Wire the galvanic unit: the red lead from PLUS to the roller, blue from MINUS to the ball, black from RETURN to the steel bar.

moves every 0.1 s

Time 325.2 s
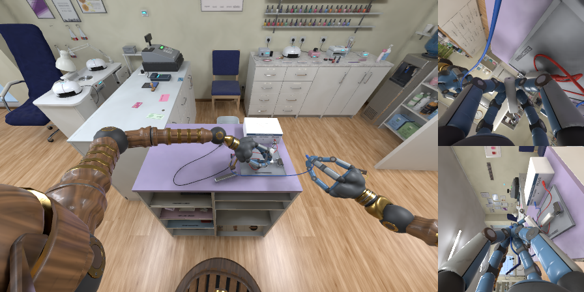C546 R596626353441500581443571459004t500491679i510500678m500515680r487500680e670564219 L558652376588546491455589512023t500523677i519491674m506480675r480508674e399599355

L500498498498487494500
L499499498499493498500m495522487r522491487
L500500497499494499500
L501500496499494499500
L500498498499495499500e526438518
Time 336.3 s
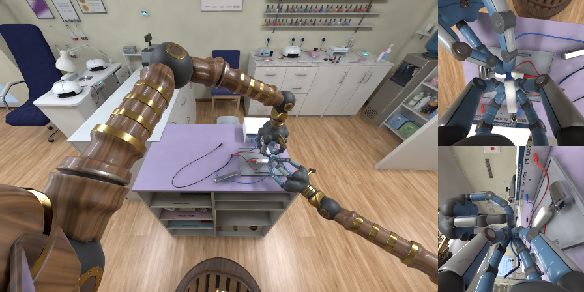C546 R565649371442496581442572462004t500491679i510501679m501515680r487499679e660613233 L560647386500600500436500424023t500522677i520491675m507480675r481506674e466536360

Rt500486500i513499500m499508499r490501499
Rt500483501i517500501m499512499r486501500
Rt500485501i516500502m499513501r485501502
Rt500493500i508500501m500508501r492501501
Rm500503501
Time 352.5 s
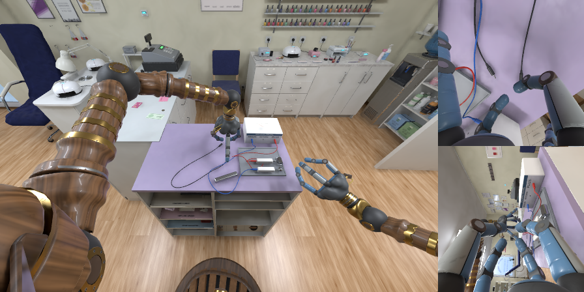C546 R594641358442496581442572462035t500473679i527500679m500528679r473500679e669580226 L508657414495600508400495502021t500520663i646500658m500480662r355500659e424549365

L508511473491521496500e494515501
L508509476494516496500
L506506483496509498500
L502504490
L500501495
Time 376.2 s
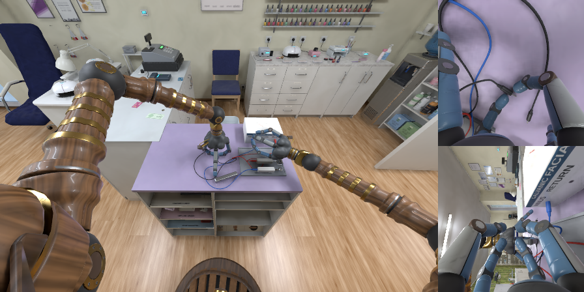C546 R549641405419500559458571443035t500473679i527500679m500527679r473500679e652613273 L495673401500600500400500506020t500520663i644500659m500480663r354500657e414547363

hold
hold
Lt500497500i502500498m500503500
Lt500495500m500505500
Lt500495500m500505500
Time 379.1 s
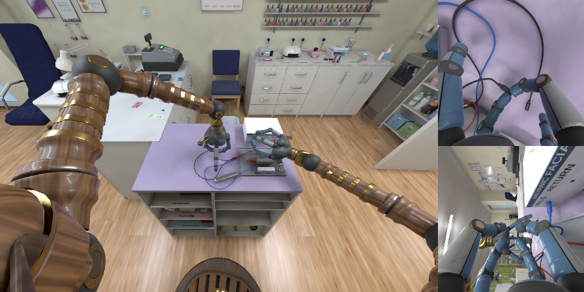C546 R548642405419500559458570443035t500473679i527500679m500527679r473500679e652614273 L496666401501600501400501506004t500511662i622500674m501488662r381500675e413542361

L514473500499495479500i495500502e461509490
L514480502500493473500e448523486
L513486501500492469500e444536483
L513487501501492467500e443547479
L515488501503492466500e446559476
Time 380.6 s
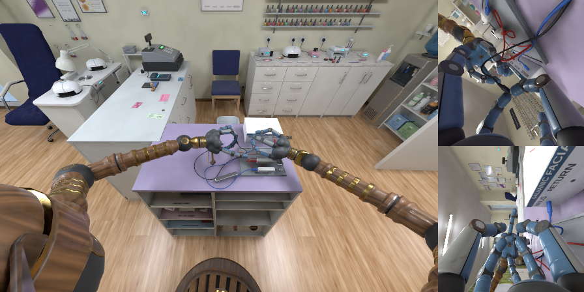C546 R548642405419500559458570443035t500473679i527500679m500527679r473500679e652614274 L523645405594518529483598495004t500511662i616500677m501488662r384500677e372621324

L516495500505496485500e532564470
L515495500504497488500e531550477
L511496499502498494500e522529488
L507497499501499498500e513513496
Le507506499
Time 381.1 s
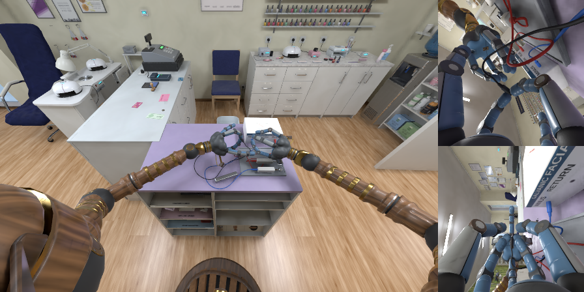C546 R548642405419500559458570443035t500473679i527500679m500527679r473500679e652614274 L530643405594500533500600500004t500511662i616500677m501488662r384500677e383642315

L500499499500499499500
hold
hold
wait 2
R500499499 L500499498
hold
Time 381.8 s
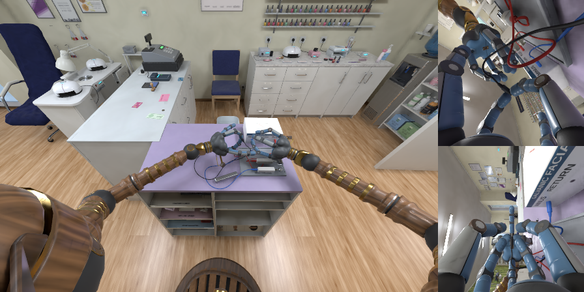C546 R548642405419500559458570443035t500473679i527500679m500527679r473500679e652614274 L530643405594500534500600500004t500511662i616500677m501488662r384500677e383643314

hold
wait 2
R498499498
R493499495499500499500 L500499499
R486500492498500499500
R476499488497499498500
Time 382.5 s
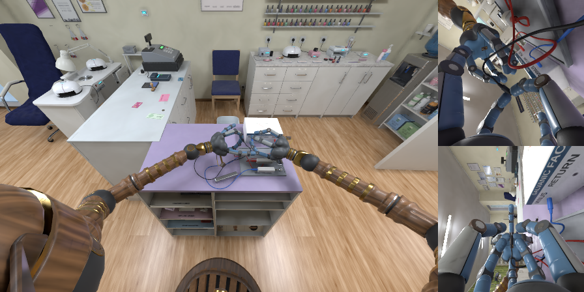C546 R545642404419501559458570442035t500473679i527500679m500527679r473500679e652614274 L530643405594500534500600500004t500511662i616500677m501488662r384500677e383643314

R470499486497499498500
R473499488
R480499491
R488499494
R494499497
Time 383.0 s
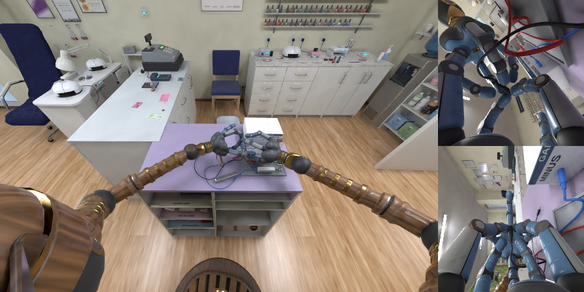C546 R534642399419504559460569440035t500473679i527500679m500527679r473500679e651615275 L530642405594500534500600500004t500511662i616500677m501488662r384500677e384643314

R497499498
hold
hold
hold
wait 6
Rt500501500i499500500m500499500r502500500
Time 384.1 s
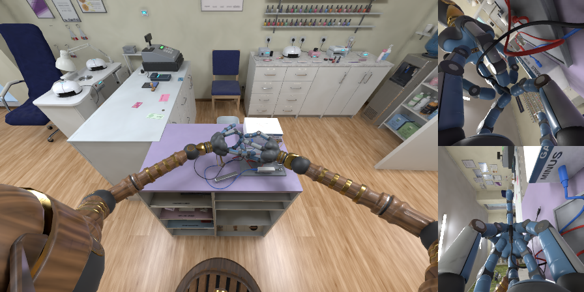C546 R533642398419504558460569440035t500473679i527500679m500527679r473500679e651615275 L530643405594500534500600500004t500511662i616500677m501488662r384500677e384643314

Rt500505500i495500500m500495500r506500500
R499499500t500505500
Rt500505500i495500500m500494500r506500500
Rt500505500i494500500m500494500r506500500
Rt500505500i494500500m500494500r506500500
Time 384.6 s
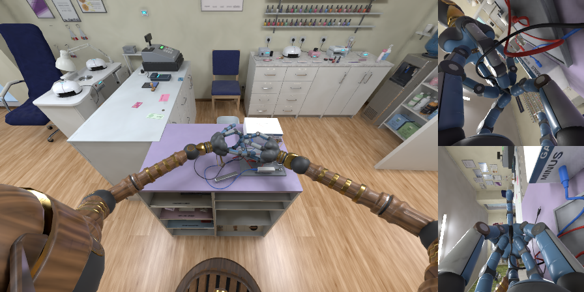C546 R533642399419504558460569440020t500481679i520500679m500520679r481500680e650615276 L530643405594500534500600500004t500511662i616500677m501488662r384500677e384643314

Rt500505500i494500500m500494500r506500500
Rt500505499i494500499m500494499r507500499
Rt500505499i494500499m500494499r507500499
Rt500505500i494500500m500494500r502500499
Ri499500500m499499500
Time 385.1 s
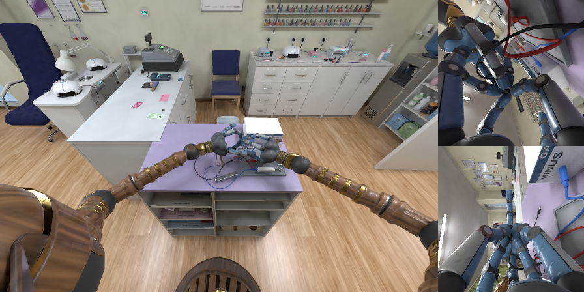C546 R533642399419504558460569440008t500487679i514500680m501515680r486500680e650615276 L530643405594500534500600500004t500511662i616500677m501488662r384500677e384643314

Rt500502499i495500497m499494497r508500497
Rt500507496i488500494m500487493r515500494
Rt500508495i487500493m500486492r517500492
Ri487500493m500486492
Rt500509495i486500492m499485492r517501491
Rt500510495i484500491m499484491r518501490
Rt500510494i483500490m499483490r519501489
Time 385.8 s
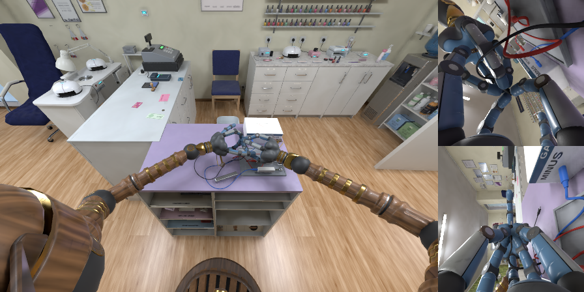C546 R533642399419504558460569440005t500489679i512500679m501513680r488499680e650615275 L530643405594500534500600500004t500511662i616500677m501488662r384500677e384643314

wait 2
Lt500495496m500508494
Lt500499499m500502499
Lt500501500m500499500
Lt500501500m500499500
Lt500502500m500498500
Rt500508496i487500493m499486492r516501491 Lt500502499m500498499
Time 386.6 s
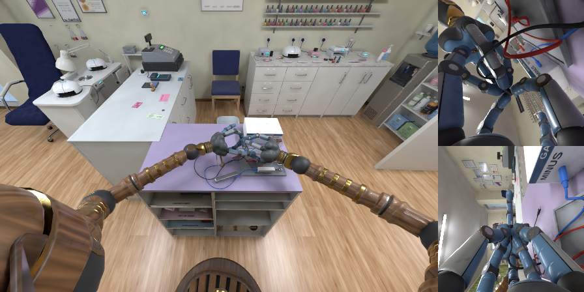C546 R533642399419504558460569440005t500489678i512500679m501513680r488499680e650615276 L530643405594500534500600500008t500514663i616500677m500486662r384500677e384643314

Rt500507496i488500493m499487493r515501492 Lt500508500i508500496m500493500r491500496
Lt500510500i516500491m500492500r483500491
Lt500507500i517500490r483500490
Li516500489r484500489
Li512500491r486500489
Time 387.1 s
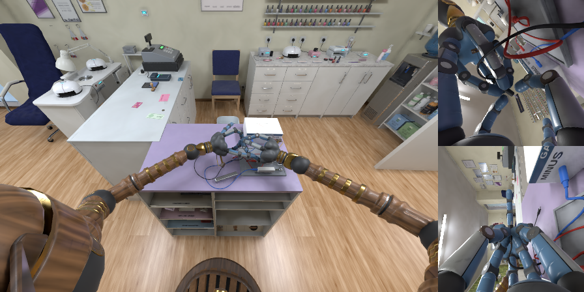C546 R533642399419504558460569440005t500489679i512500679m501513680r487499681e650615276 L530643405594500534500600500025t500523662i632500668m500478662r368500668e384643314

Li509500494m500499501r489500492
Li505500496r493500495
Li505500497
hold
Li503500498
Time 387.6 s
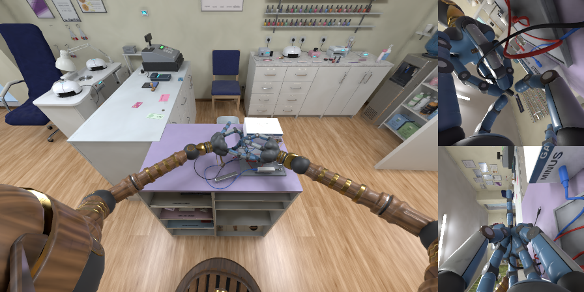C546 R533642399419504558460569440005t500489679i512500679m501513680r487499681e650615276 L530643405594500534500600500026t500523662i645500658m500477663r355500659e384643314

Li501500499r499500499
R500499499
R502499499 Lr498500498
R504499500 Li503500497
R509499502
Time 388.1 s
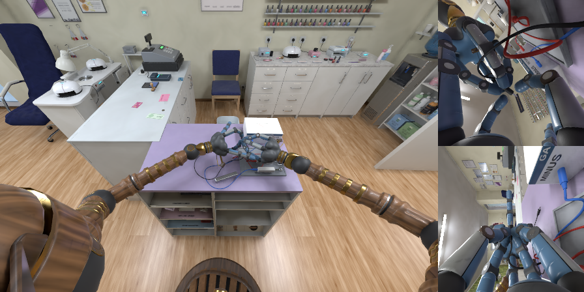C546 R533642399419504558460569440005t500489679i512500679m501513680r487499681e651615275 L530643405594500534500600500026t500523662i643500661m500477663r356500659e384643314

R515500504500501498500
R522502504502502494500
R524503502505503488500 L500499499500501500500t500497501i503500498m500503500r498500498
R521503499508505480500 L503497500500501501500t500499499i502500498m500503498r499500499
R517503496509507473500 L506496502500503502500t500500501i502500498m500501500r498500498
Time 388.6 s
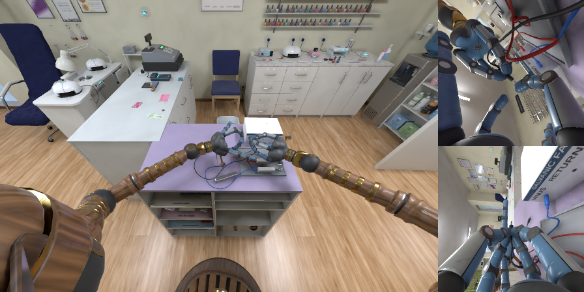C546 R545644401424515563471580447005t500489679i512500679m501513680r488499681e656606273 L531642405594500533500600500023t500521663i645500659m500479663r357500660e384642315

R514503495509507470500 L508495504499508506500t500499499i501500499m500502499
R513503495509507470500 L511494506498512509500t500495498i496500503m500506497r500500499e502460543
R512504494508508469500 L515491508498516512500t500498500i501500500m500501500r497500497
R512505494507508469500i487500493m499486492r516501491e496441530 L517490508498518513500t500498499i499500501m500503498r497500498
R511505494506508469500t500509495i485500491m499484491r518501490e489442536 L516490508499516511500t500501502i503500498m500497502r497500497
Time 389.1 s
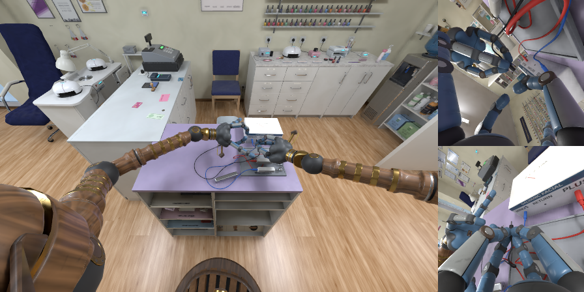C546 R554647399451540577516592463005t500489678i512500679m501513680r488499681e660578280 L538640408598518509482598499017t500519662i645500659m500482661r358500661e387622337

R511506493505508468500i484500491m499483490r519501489 L514491506499512508500t500501501r496500496
R511507494504508468500t500510494i483500490 L510493503499507505500
R510508497503509468500m499483490 L505496501
R511511501502509468500 L501498500501500501500
R511514507501508472500
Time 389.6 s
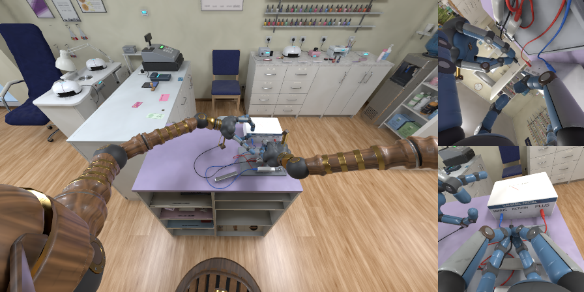C546 R562652397491551586561571464004t500489678i512500679m501513680r488499680e645553304 L543637410596526497474597501020t500520663i646500657m500480663r355500658e394613346

R509516517500505483500 L499499499500500500500
R507517523499502493500
R504512517499501498500t500508495i485500491m499484491r517501490
R501505508t500509495i484500491m499483490r519501489 L501499498
Rr518501489 L500499498
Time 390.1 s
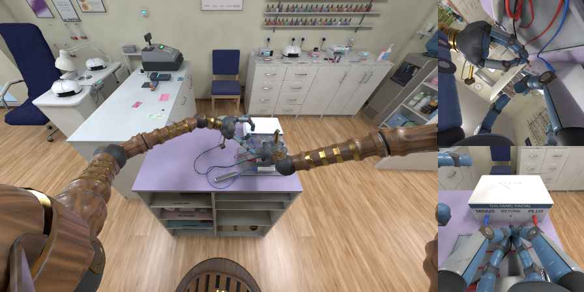C546 R566659406503551586570561462005t500489678i512500679m501513680r488499680e636554314 L543637410596526496474596501020t500520663i646500657m500480663r354500658e394613346

Rt500507496i488500493m499487493r515501492
hold
hold
hold
R500502503
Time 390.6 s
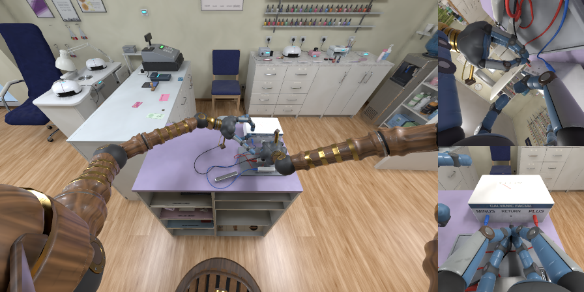C546 R566659406503551586570561461005t500489678i512500679m501513680r488499681e636554314 L543637410596526496474597501020t500520663i646500657m500480663r354500658e394613346

R500505506499499500500
R500506509499498500500
R501505510499497500500
R501503507
R500501504500499500500
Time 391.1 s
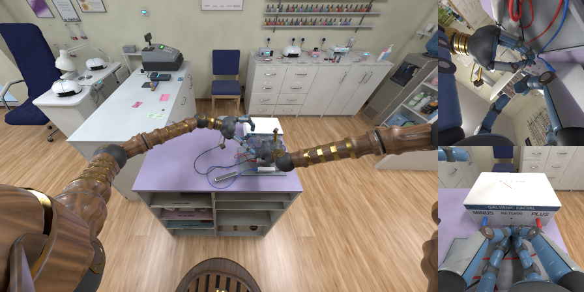C546 R566662411500553585571560463005t500489678i512500679m501513680r488499681e635555315 L543637410596526496474596501020t500520663i646500657m500480663r354500658e394613346

hold
hold
hold
R500499500501499500500
R500499502501498500500
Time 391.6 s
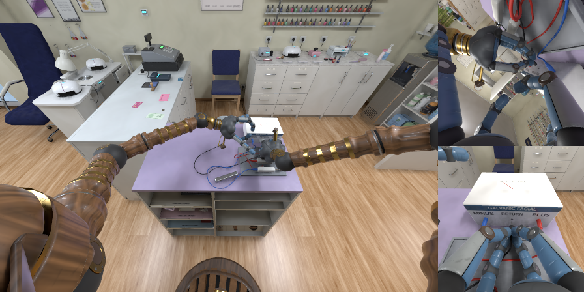C546 R566662412500552585571560463005t500489678i512500679m501513680r488499681e635555315 L543637410596526496474597501020t500520663i646500657m500480663r354500658e394613346

R501500503501498500500
R501499502
R500499501
R500499501
R500499502
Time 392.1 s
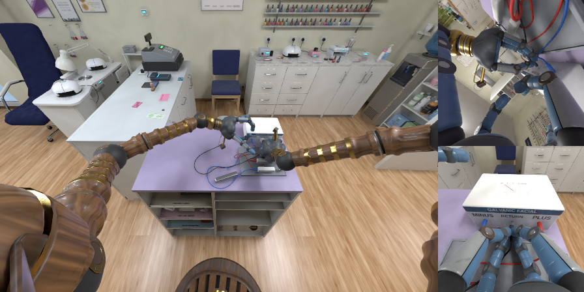C546 R566662413498552586572560465005t500489678i512500679m501513680r487499681e635556315 L543637410596526496474597501020t500520663i646500657m500480663r354500658e394613346

R499499502
R499499503
R500499503i487500493m500485492r517501491
R500499503t500509495i485499491m500484491r518501489
Ri484499490m500482489r520501488
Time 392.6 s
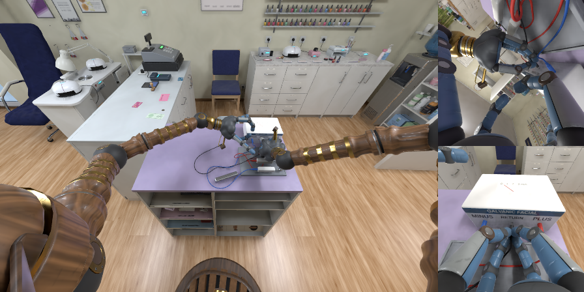C546 R566662415498552586572560465005t500489678i512501679m500513680r487499681e635556315 L543637410596526496474597501020t500520663i646500657m500480663r354500658e394613346

Rm500483490
hold
hold
hold
hold
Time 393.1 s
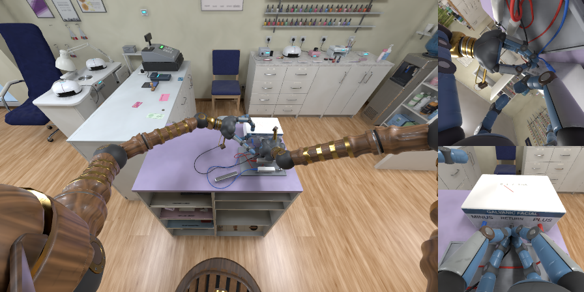C546 R566662415498552586572560465004t500489678i512500679m500513680r488499681e635556315 L543637410596526496474597501020t500520663i646500657m500480663r354500658e394613346

hold
R500499502
R500499505
R500499506
R500498507
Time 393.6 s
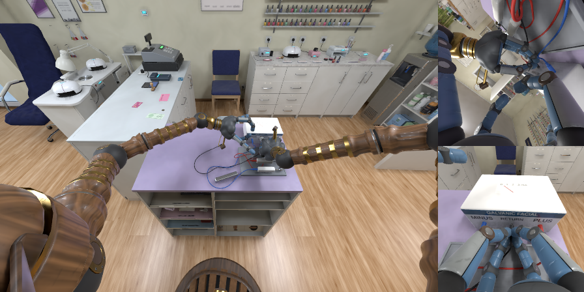C546 R566662416498552586572560465004t500489678i511500679m500513680r487499681e634556316 L543637410596526496474596501020t500520663i646500657m500480663r354500658e394613346

R500499509
R500499510
R500499510
R501499508
R501499508
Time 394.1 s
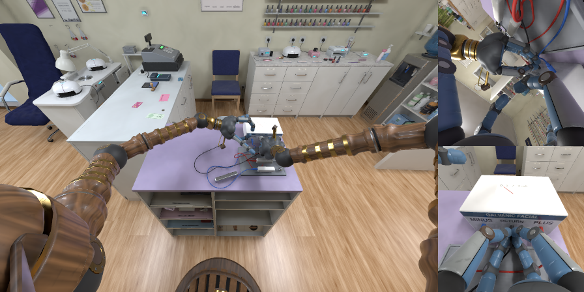C546 R566662418498552585572560465004t500489678i511501678m500513680r487499681e634556317 L543637410596526496474597501020t500520663i646500657m500480663r354500658e395613347

hold
R500499506
R500499504
R500499502
R500499500
